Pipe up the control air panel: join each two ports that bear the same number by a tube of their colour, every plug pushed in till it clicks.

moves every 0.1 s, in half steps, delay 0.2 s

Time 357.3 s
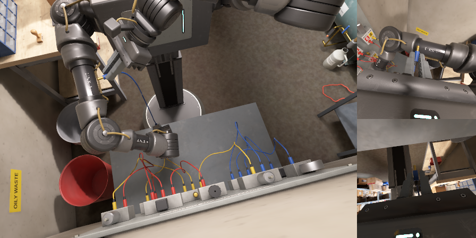C571 R461734328472571564408500460011e434642291 L447612324431562462452500588011e554566334

L504500501500498500500
R499494497506500499500 L529498500504494498500
R502486494511500498500 L562496500508490495500
R504476491515498495500 L595496497514484493500
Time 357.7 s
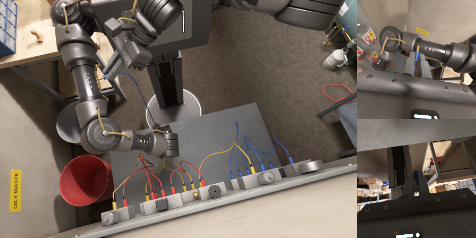C571 R461734328472571565408500460010e434643291 L447612324431562462451500587011e554566334

R505472489516496494500 L616498497517482492500
R507472485514496493500 L625498495519480493500e598500547
R505474484512498493500 L625502495519480493500
R505474484505498492500 L621504493519480496500
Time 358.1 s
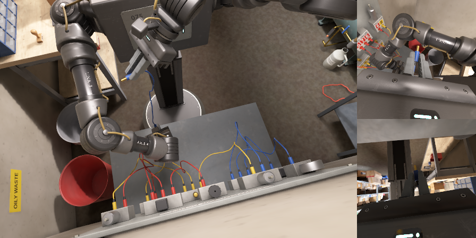C571 R461731327473566570409506459010e435641291 L462611323437567461444495583011e566565339

R502474482500498488500 L622508489520482499500
R506476480493498486500 L620512485519484500500
R508480477485500486500 L617518481518484505500
R508484477477502485500e452462483 L608524477516486508500
